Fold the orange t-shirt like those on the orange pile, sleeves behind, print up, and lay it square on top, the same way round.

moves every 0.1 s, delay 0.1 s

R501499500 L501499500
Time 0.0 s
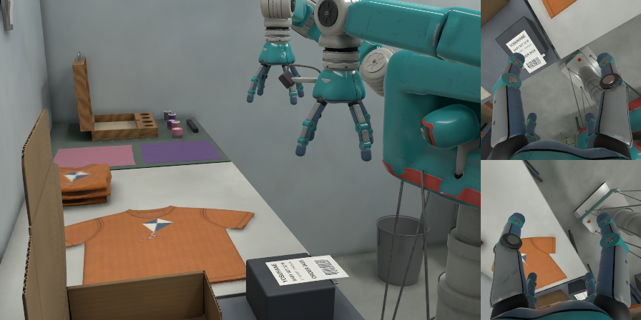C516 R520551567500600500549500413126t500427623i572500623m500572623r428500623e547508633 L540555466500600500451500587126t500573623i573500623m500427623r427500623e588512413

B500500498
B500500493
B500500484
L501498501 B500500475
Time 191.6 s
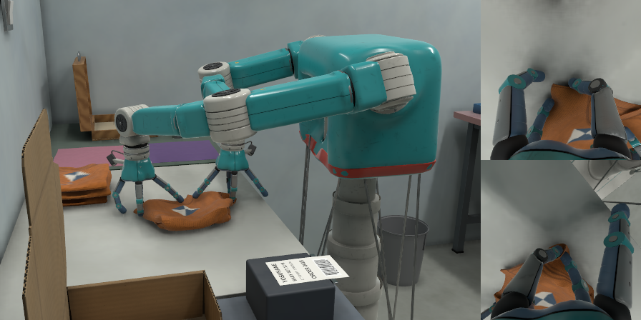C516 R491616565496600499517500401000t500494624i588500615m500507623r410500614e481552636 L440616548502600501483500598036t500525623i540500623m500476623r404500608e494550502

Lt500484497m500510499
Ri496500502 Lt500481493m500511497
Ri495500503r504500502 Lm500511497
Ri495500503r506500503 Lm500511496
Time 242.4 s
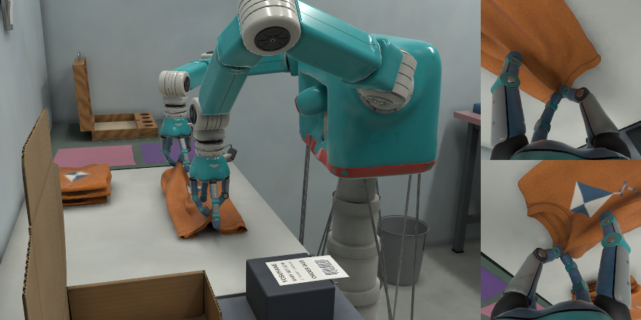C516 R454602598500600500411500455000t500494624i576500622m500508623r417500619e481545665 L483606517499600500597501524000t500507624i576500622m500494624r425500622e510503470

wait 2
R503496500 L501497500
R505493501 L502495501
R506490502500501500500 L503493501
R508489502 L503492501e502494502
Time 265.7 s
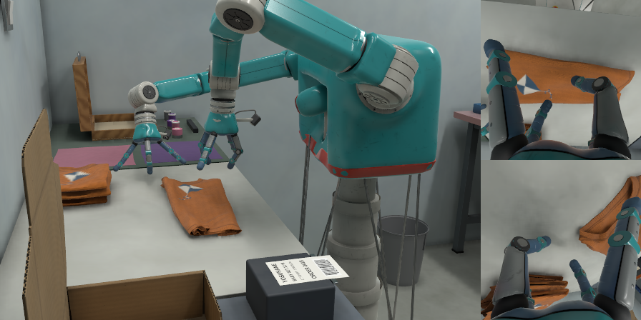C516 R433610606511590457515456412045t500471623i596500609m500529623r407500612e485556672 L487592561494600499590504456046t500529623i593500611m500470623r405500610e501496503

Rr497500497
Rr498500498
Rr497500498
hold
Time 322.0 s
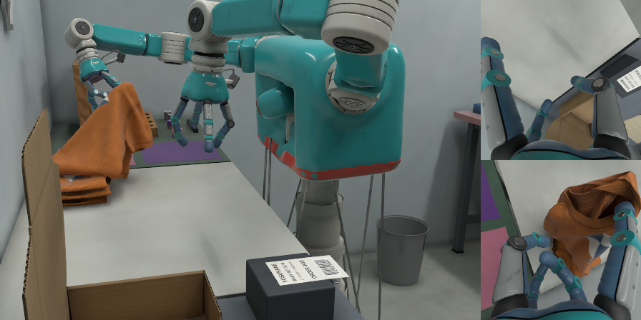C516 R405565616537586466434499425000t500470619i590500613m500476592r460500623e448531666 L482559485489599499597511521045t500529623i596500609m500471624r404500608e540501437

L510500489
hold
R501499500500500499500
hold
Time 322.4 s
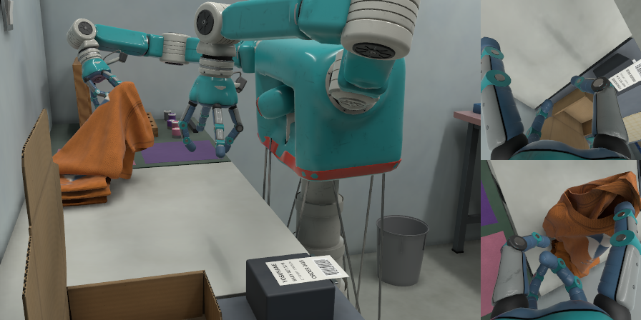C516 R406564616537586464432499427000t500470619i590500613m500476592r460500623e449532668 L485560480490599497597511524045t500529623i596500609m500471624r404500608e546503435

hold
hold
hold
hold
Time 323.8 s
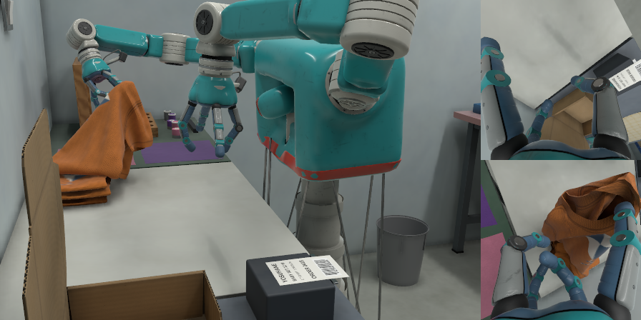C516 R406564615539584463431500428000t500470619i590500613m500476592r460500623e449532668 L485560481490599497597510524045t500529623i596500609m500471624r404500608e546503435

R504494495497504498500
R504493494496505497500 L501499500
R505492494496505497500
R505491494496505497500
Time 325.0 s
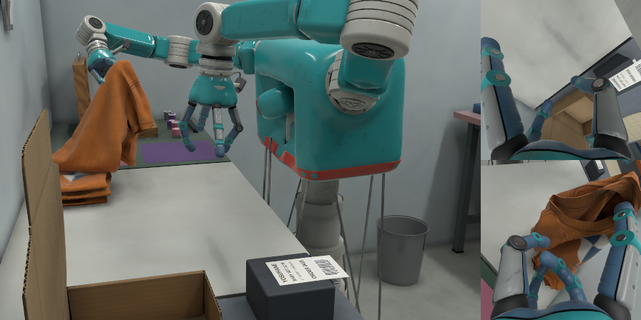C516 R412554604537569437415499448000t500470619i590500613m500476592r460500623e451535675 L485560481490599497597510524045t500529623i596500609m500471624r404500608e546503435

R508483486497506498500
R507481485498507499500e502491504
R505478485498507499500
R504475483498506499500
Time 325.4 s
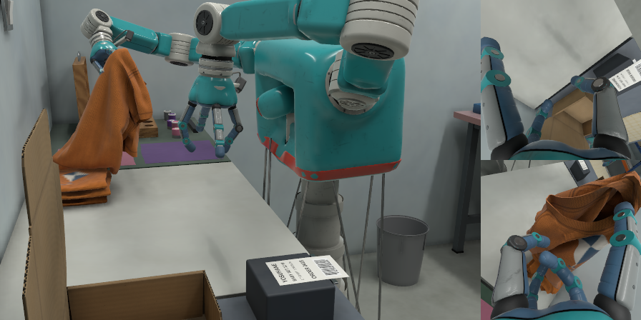C516 R415546598532565431410499457000t500470619i590500613m500476592r460500623e452533677 L485560481490599497597510524045t500529623i596500609m500471624r404500608e546503435

R504475481498506500500
R504475480498507500500
R503474479498507499500
R502476478498507499500
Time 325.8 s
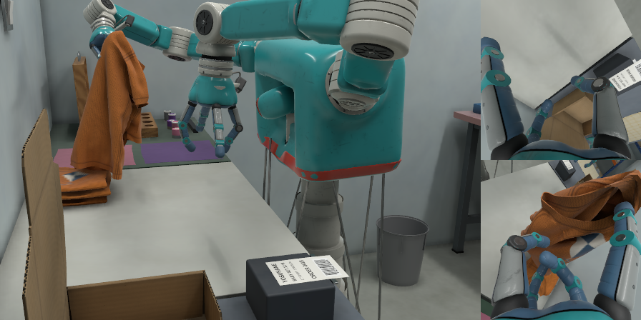C516 R416536589526563427406499466000t500470619i590500613m500476592r460500623e451529675 L485560481490599497597510524045t500529623i596500609m500471624r404500608e546503435

R502479477498507500500
R503483477499507500500
R502486476499507499500
R502488474499506500500
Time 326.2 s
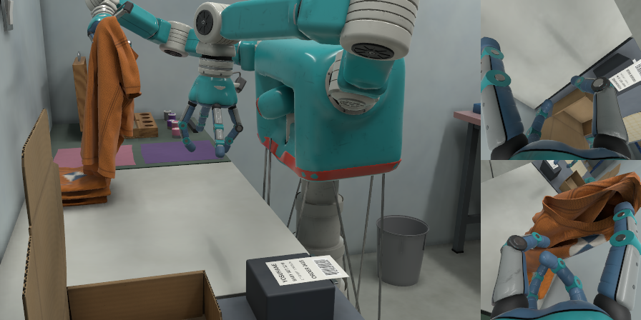C516 R416528579518561423403500476000t500470619i590500613m500476592r460500623e450525670 L485560481490599497597510524045t500529623i596500609m500471624r404500608e546503435

R501491473499505500500
R500492472499505500500e496490483
R500493470500505500500
R499493469500505500500
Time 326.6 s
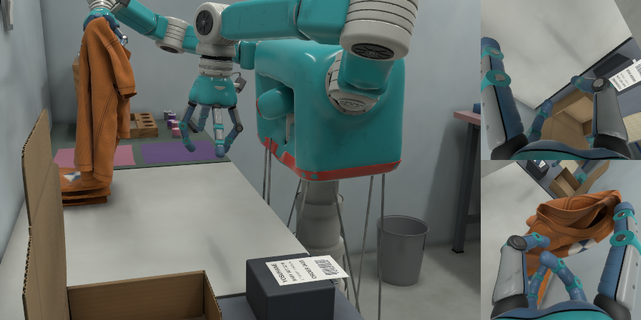C516 R415524566512561421401500484000t500470619i590500613m500476592r460500623e448521663 L485560481490599497597510524045t500529623i596500609m500471624r404500608e546503435

R498494469500505500500
R498495469499505501500
R498495469500504501500
R497496471500504500500
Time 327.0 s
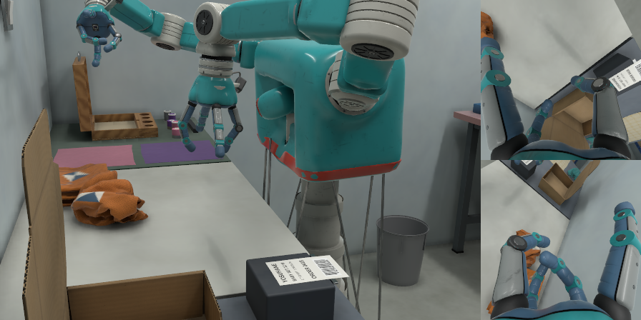C516 R414522552507561421400499491000t500470619i590500613m500476592r460500623e446518652 L485560481490599497597510524045t500529623i596500609m500471624r404500608e546503435

R497496472500505500500
R497498474500504500500
R498498475499503500500
R498498476499503501500
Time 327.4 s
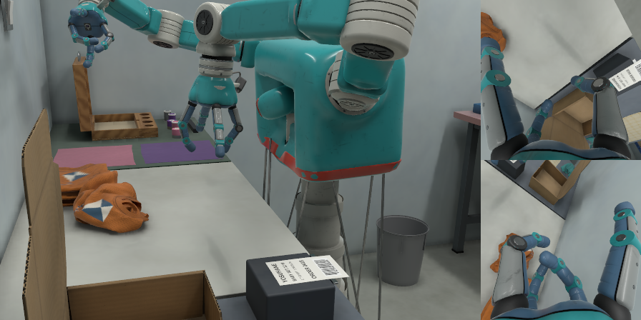C516 R412522540502561421400500497000t500470619i590500613m500476592r460500623e446516641 L485560481490599497597510524045t500529623i596500609m500471624r404500608e546503435

R497498478500503501500
R497499480500503500500
R498499481500502500500
R497498482500502500500
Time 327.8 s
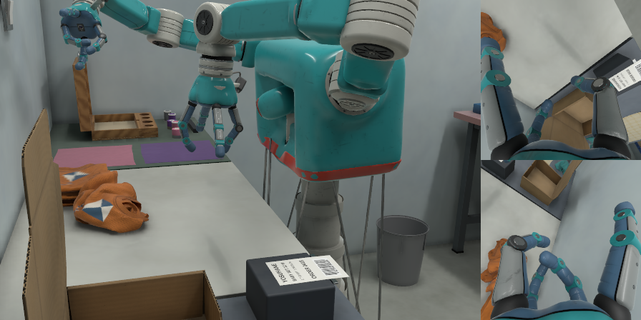C516 R411522530499560420400500501000t500470619i590500613m500476592r460500623e447515631 L485560480490599497597510524045t500529623i596500609m500471624r404500608e546503435

R497498483e505494481
R498498484500502501500
R498498485
R497499487500501500500
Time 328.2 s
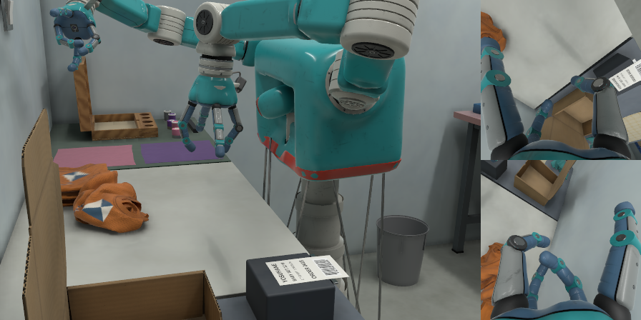C516 R409521523497561421400499504000t500470619i590500613m500476592r460500623e449513623 L485560480490599497597510524045t500529623i596500609m500471624r404500608e546503435

R498498488500501500500
R500498493
R501498498
hold
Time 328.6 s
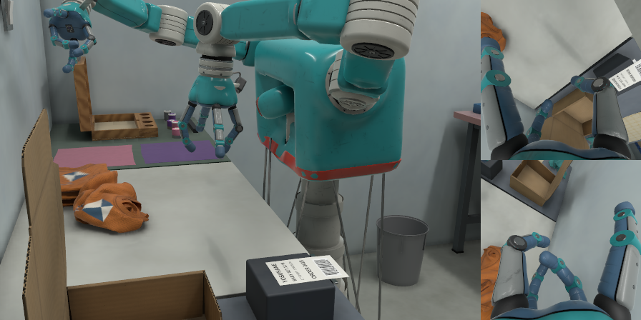C516 R408521519496561421400499505000t500470619i590500613m500476592r460500623e451512616 L485560480490599497597510524045t500529623i596500609m500471624r404500608e546503435

hold
R503500502502498502500t500479504i506500495m500512513r477500501
R505502505504496504500m500545530r444500485
R506503506505494505500m500549529r447500484
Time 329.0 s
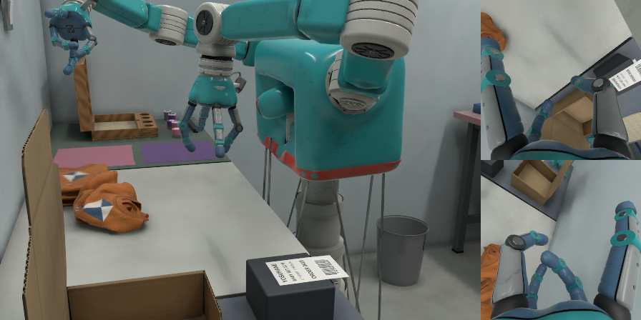C516 R408522519496562421400498503000t500466620i591500612m500478594r457500624e451512616 L485560480490599497597510524045t500529623i596500609m500471624r404500608e546503435

R507504506506493506500t500492500
R508505506507493507500t500496500
R508506506507492507500t500496500
R508507507508491507500t500490501m500497499r499500500
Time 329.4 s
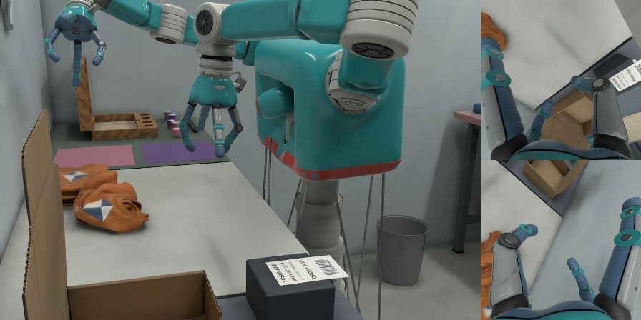C516 R411525522498569428401488492064t500447624i596500608m500525623r405500609e451511617 L485560480490599497597510524045t500529623i596500609m500471624r404500608e546503435

R509507507509491508500t500506501i499500501m500483493r503500503
R510508507509491509500t500508499i501500500m500501500r499500500
R510508508509490509500t500515499
R510509508510489509500t500511499r499500499
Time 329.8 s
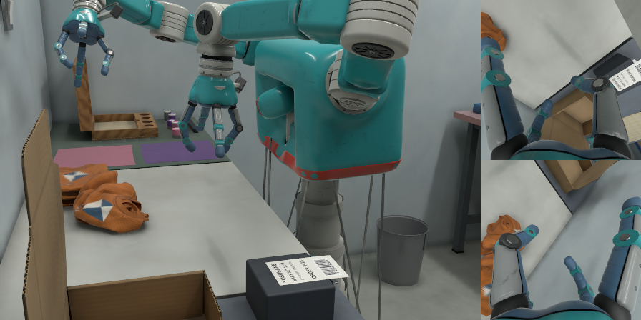C516 R415529525499578437405479476054t500451624i597500608m500519621r404500609e451510617 L485560480490599497597510524045t500529623i596500609m500471624r404500608e546503435

R510510507511489509500t500511500
R510510507511489510500t500512500
R510510507510489510500t500512500
R510511507510488508500t500505499i499500501m500494499
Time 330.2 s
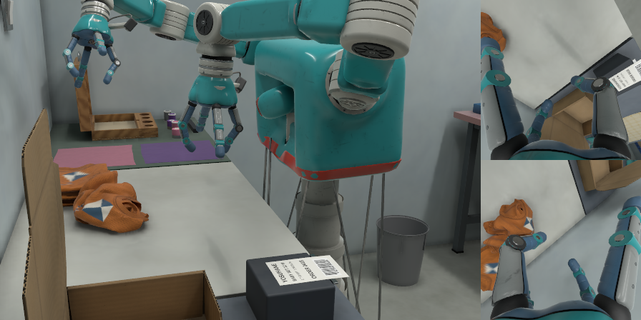C516 R419534529496587450415471456048t500465624i597500608m500526623r405500610e451509617 L485560480490599497597510524045t500529623i596500609m500471624r404500608e546503435

R509512507511487506500t500514495i497500502m500479491r501500500
R509512506511486505500t500503499i499500500m500498499r498500498e504497493
R509512506510486503500t500511497i499500501m500491496r500500499
R509512506509487502500t500498502i502500498m500513504r498500498
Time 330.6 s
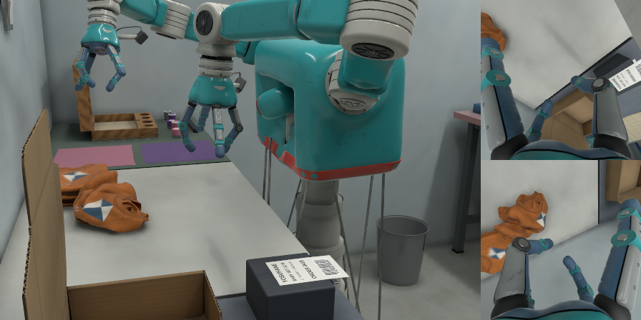C516 R423540532497593464429473436027t500475621i594500610m500516619r407500612e452508615 L485560480490599497597510524045t500529623i596500609m500471624r404500608e546503435

R508513506509487502500t500498502m500510504
R508513505510487502500r496500496
R507512505510487502500i502500498
R507511505509488502500
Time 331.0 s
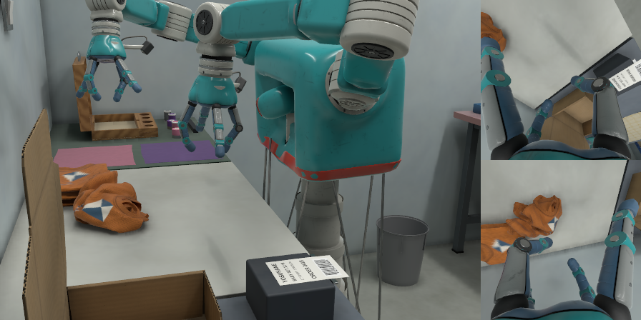C516 R426546534500597478444482419038t500474623i593500611m500525623r408500612e453509612 L485560481490599497597510524045t500529623i596500609m500471624r404500608e546503435

R507511504508489502500i503500497m500501500
R506511504507489502500i503500497
R506511503507490501500i503500497
R505510503507491501500
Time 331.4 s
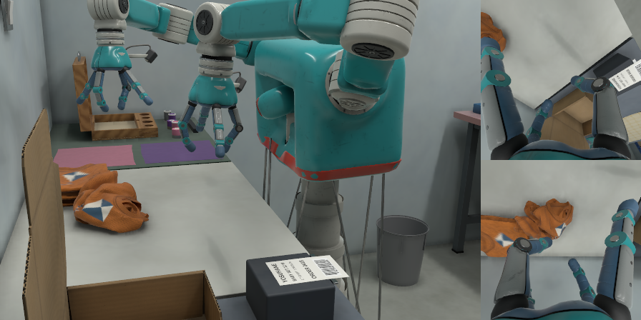C516 R428552536501599489459491409040t500473623i594500611m500526623r408500612e454511608 L485560480490599497597510524045t500529623i596500609m500471624r404500608e546503435

R505508503506492501500
R504507502505493501500
R503506502504494501500
R503503501503496501500
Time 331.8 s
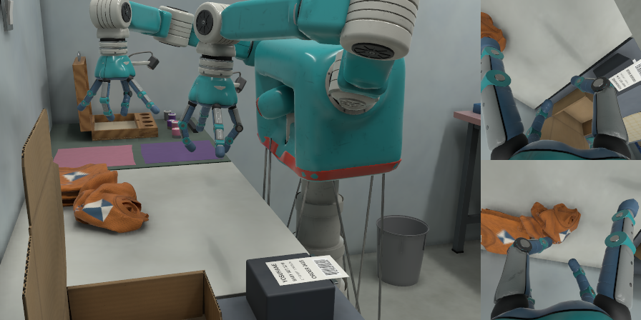C516 R430556538500600498470498405040t500473623i594500611m500527623r408500612e455512605 L485560481490599497597510524045t500529623i596500609m500471624r404500608e546503435

hold
hold
hold
R503499509 L498499505501499500500
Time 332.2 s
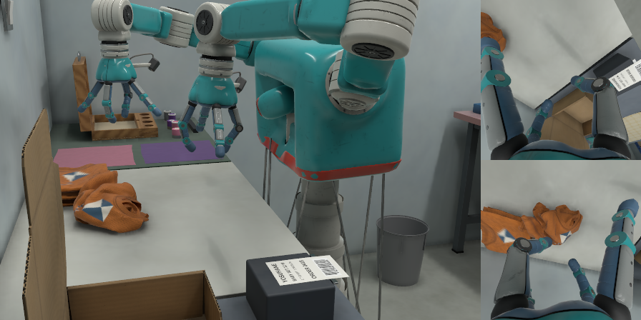C516 R430557538500600500473500404040t500473623i594500611m500527623r408500612e456513605 L485560481490599497597510524045t500529623i596500609m500471624r404500608e546503435

R506499519500499500500 L494499511
R507498525e489493531 L491499515500499499500
R508499527499499500500 L491499516
R509499528500498500500 L490499516500498499500
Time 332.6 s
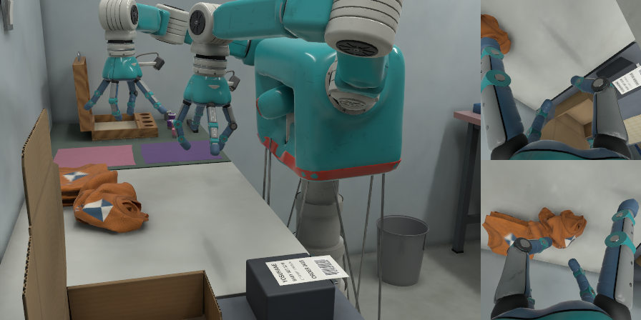C516 R433556546499600500474500404040t500473623i594500611m500527623r408500612e452511613 L482560485491600498596509525045t500529623i596500609m500471624r404500608e541502437

R509499530 L489500518e478494509
R510498532500498500500 L487501520500499500500e476494511
R511498533500497499500 L486501521501498500500e474496512
R512498533 L485501523501498499500
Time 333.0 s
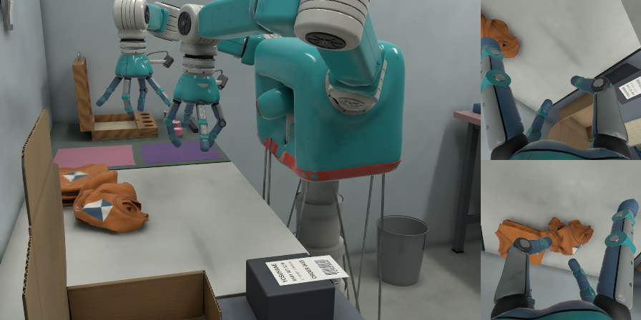C516 R437557559499600499477499403040t500473623i594500611m500527623r408500612e448510628 L476561493492600498596508528045t500529623i596500609m500471624r404500608e531500441

R512499532500498500500 L484502524500498499500
R512499531500497500500 L483503525500498500500
R513498530 L482504526501498500500
R514498527501498500500 L482504527501498499500
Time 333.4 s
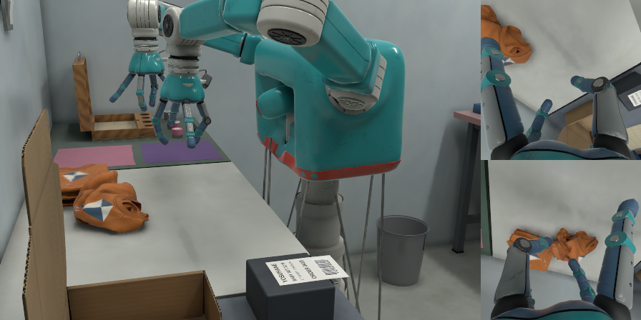C516 R442557573499600499480499402040t500473623i594500611m500527623r408500612e447509643 L469562504493600498595507531045t500529623i596500609m500471624r404500608e518499447

R515500525501497500500 L481504528501498499500e472499523
R515501524 L480505528500498499500
R515501523500498499500 L480505528500497500500
R514502522500498499500 L480507528501497500500
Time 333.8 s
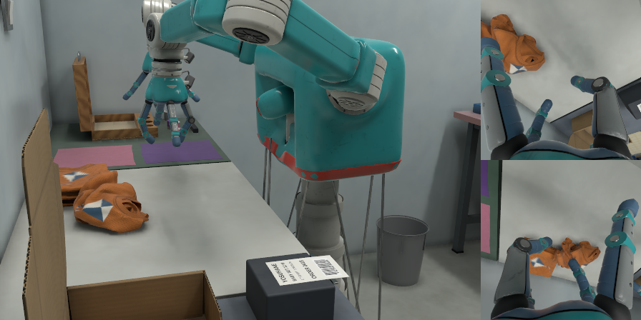C516 R448557584499600500483500401040t500473623i594500611m500527623r408500612e449509654 L460565516496600498594505534045t500529623i596500609m500471624r404500608e505499457

R514504521500498500500 L479509528501497500500
R514505520500498500500 L479510528500497499500
R513506519500498500500e506500518 L479512528500497499500
R512507517e506499516 L480513527501497500500
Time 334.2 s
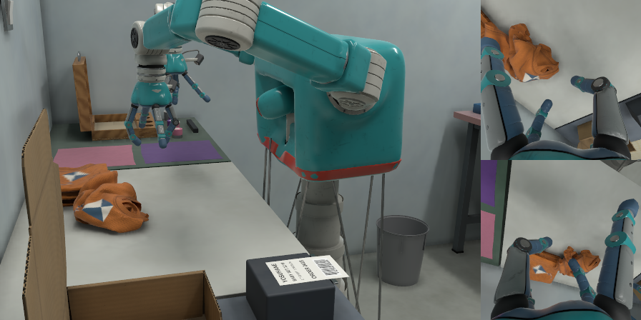C516 R454560593499600499487499401040t500473623i594500611m500527623r408500612e451510664 L451569529497600499592503539045t500529623i596500609m500471624r404500608e494502469

R512507515500498500500 L480513526501497500500
R512508514 L480513525500497500500
R511508512500498500500 L481514524500497499500
R510507510 L482514522
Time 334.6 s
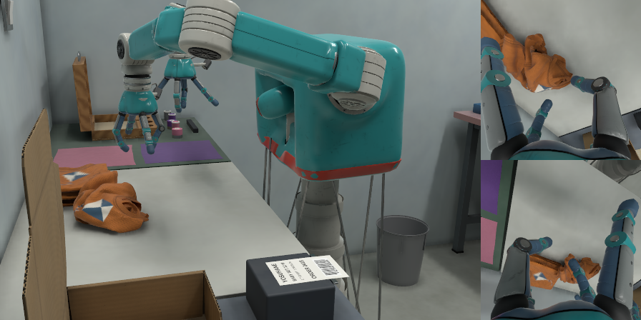C516 R459564599499600499489499401040t500473623i594500611m500527623r408500612e453511671 L441576540498600499590502543045t500529623i596500609m500471624r404500608e486508482

R510507509501499500500 L483513521501498500500e490510527
R509507508501499500500 L485512520500498500500e492510526
R508506507500499499500 L486511518500498500500
R507505505 L487510516501498500500
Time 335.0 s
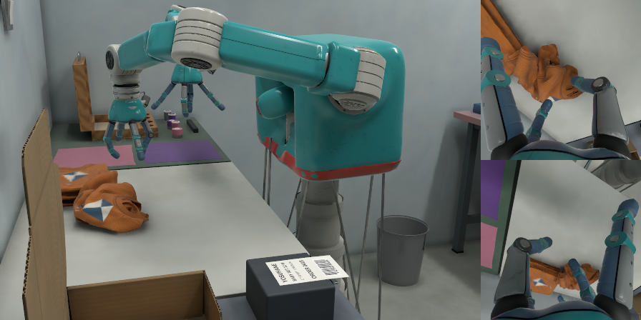C516 R462567603499600500491500400040t500473623i594500611m500527623r408500612e454512674 L434582549500600499589500546045t500529623i596500609m500471624r404500608e481513494

R506504503500499500500 L489509513
R504502502 L494504508500499501500
L499500503
hold
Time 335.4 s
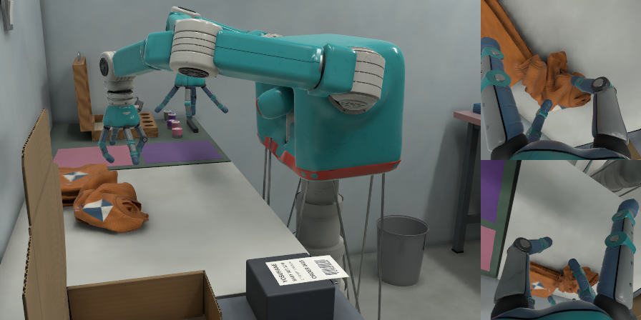C516 R464569604500600500492500400040t500473623i594500611m500527623r408500612e455513675 L430586554500600500588500547045t500529623i596500609m500471624r404500608e479518502

L501499500500500500500
hold
L501498500
hold
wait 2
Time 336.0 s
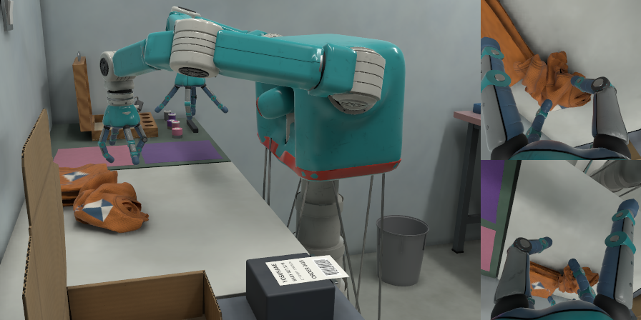C516 R464569604500600500492500400040t500473623i594500611m500527623r408500612e455513675 L430586554500600500588500548045t500529623i596500609m500471624r404500608e479518502

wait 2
L501502500
L501506500
L501510501
L501512501
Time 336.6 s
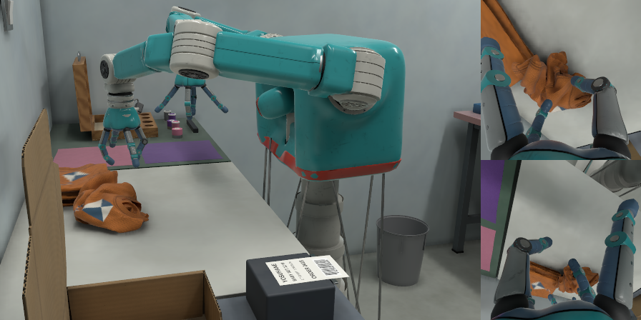C516 R464569604500600500492500400040t500473623i594500611m500527623r408500612e455513675 L430588554500600500588500548045t500529623i596500609m500471624r404500608e479519502

L501514500
L501515500
L501516501
L501517501
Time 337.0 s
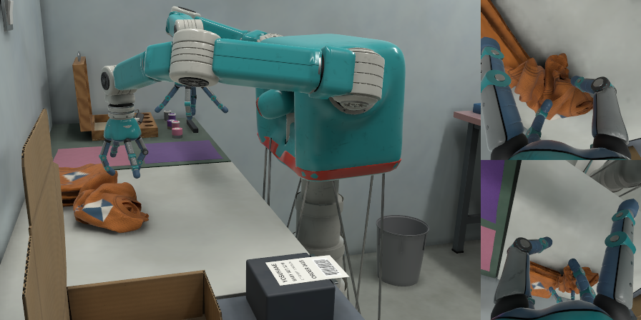C516 R464569604500600500492500400040t500473623i594500611m500527623r408500612e455513675 L430595554500600500588500548045t500529623i596500609m500471624r404500608e478523502

L501516500
L501515501
L501514501
L501512500
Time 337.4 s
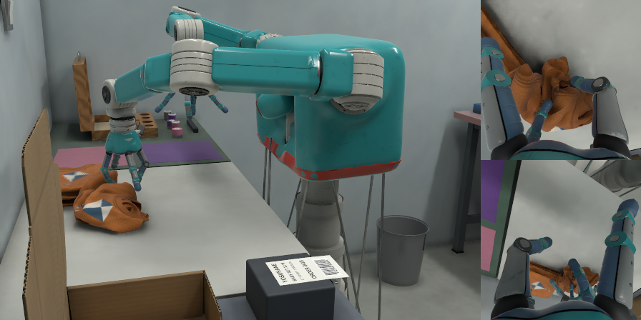C516 R464569604500600500492500400040t500473623i594500611m500527623r408500612e455513675 L430602554500600500588500548045t500529623i596500609m500471624r404500608e478527503

L501510500
L501508500
L501504501
hold
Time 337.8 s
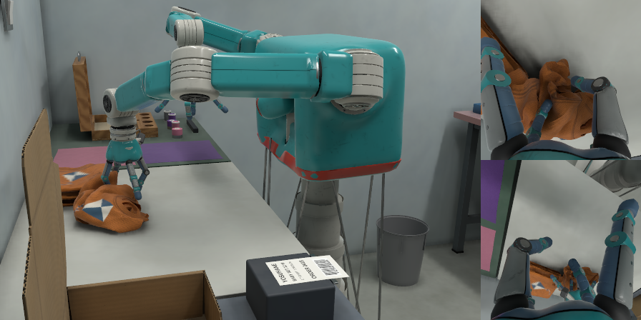C516 R464569604500600500492500400040t500473623i594500611m500527623r408500612e455513675 L430607554500600500588500548045t500529623i596500609m500471624r404500608e477531504

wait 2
Lt500494500m500506500
hold
Lt500494500m500506500
Lt500494500m500506500
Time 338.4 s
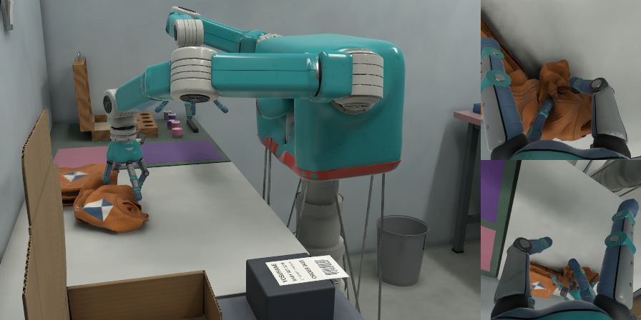C516 R464569604500600500492500400040t500473623i594500611m500527623r408500612e455513675 L430607555500600500588500548037t500525623i596500609m500474624r404500608e477531504

Lt500494500m500506500
Lt500494500m500506500
Lt500494500m500506500
Lt500494500m500507500
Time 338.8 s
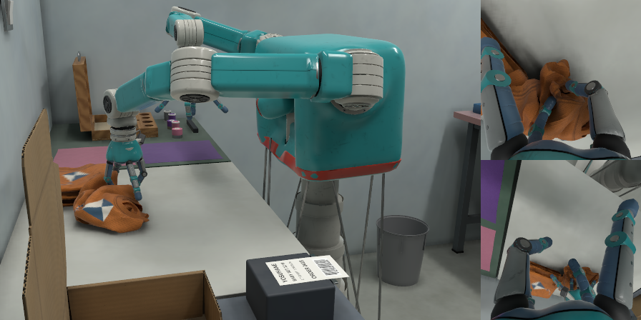C516 R464569604500600500492500400040t500473623i594500611m500527623r408500612e455513675 L430607555500600500588500548024t500518623i596500609m500481624r404500608e477531504

Lt500494499m500507499
Lt500494499m500507499
Lt500495500m500507499
Lt500496500
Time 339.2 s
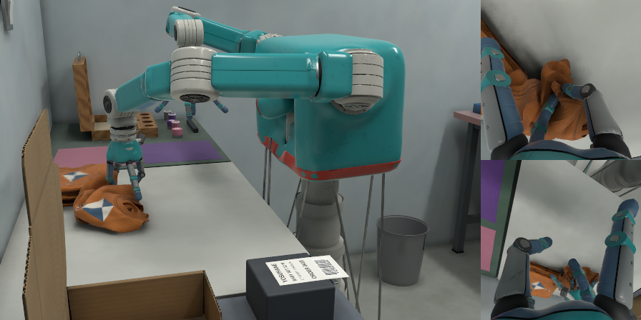C516 R464569604500600500492500400040t500473623i594500611m500527623r408500612e455513675 L430607555500600500588500548010t500511623i596500609m500488623r404500608e477531504

Lt500496500m500505500
Lt500495500m500505500
Lt500495500m500505500
Lt500494500m500508502
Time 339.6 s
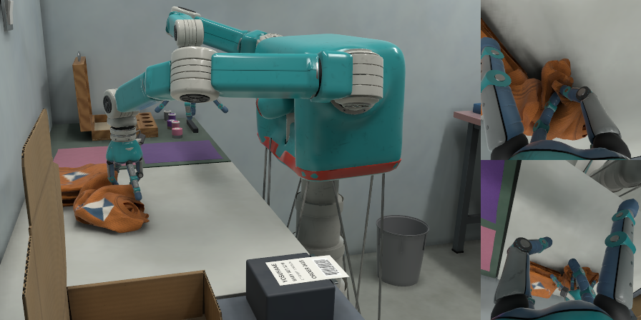C516 R464569604500600500492500400040t500473623i594500611m500527623r408500612e455513675 L430607555500600500588500548001t500507624i596500609m500492624r404500608e477531504

Lt500493499m500509500
Lt500492496m500515494
Lt500480487i496500503m500534479r503500503
Lt500470476i495500504m500546462r505500504
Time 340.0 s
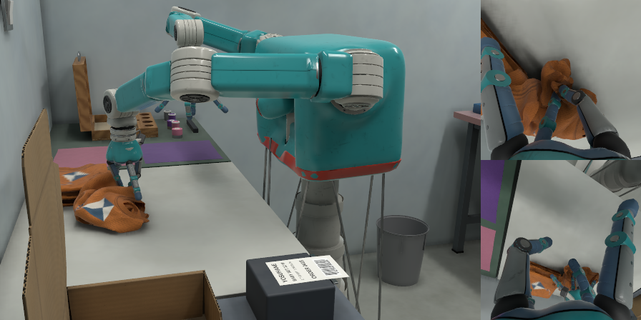C516 R464569604500600500492500400040t500473623i594500611m500527623r408500612e455513675 L430607555500600500588500548000t500506626i596500609m500493628r404500608e477531504

Lt500466472i495500504m500548455r505500504
Li495500504m500548456r505500504
Li495500504r505500504
Li494500504r505500504
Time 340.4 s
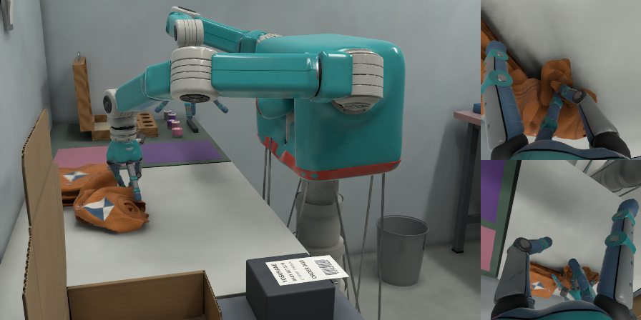C516 R464569604500600500492500400040t500473623i594500611m500527623r408500612e455513675 L430607555500600500588500548000t500506626i591500613m500495627r409500613e477531504

Li494500504r506500504
Li494500504r506500504
Li494500503r506500504
Li494500503r505500503
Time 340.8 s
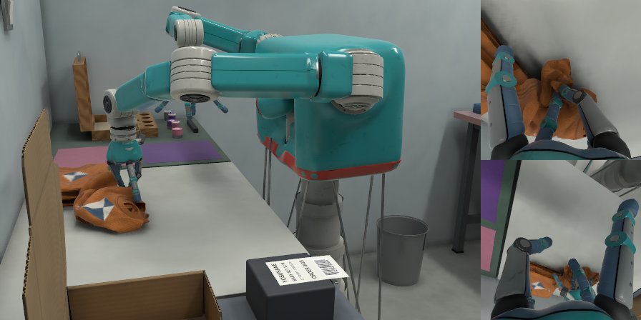C516 R464569604500600500492500400040t500473623i594500611m500527623r408500612e455513675 L430607555500600500588500548000t500506626i584500618m500495627r415500617e477531504

hold
Li495500502r501500501
Lr501500500
hold
Lr499500499
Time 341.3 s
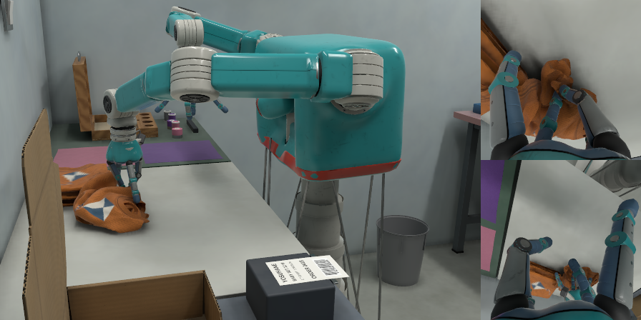C516 R464569604500600500492500400040t500473623i594500611m500527623r408500612e455513675 L430607555500600500588500548000t500506626i576500621m500495627r420500620e477531504

Lr501500501
Lr503500501
Lr502500501
hold
Lr502500500
Lr502500501
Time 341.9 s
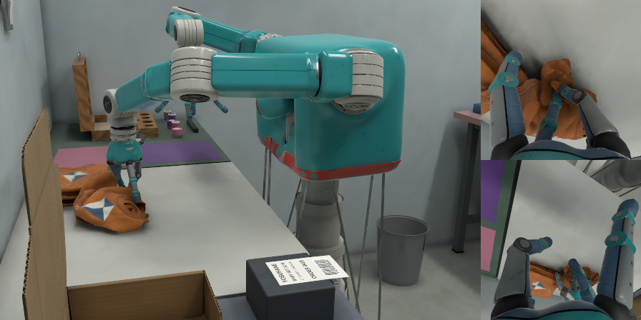C516 R464569604500600500492500400040t500473623i594500611m500527623r408500612e455513675 L430607555500600500588500548000t500506626i576500621m500495627r423500621e477531504

L501497500
L501493499r501500500
L502488499500499500500
L502486499r501500500
L502485498500498500500
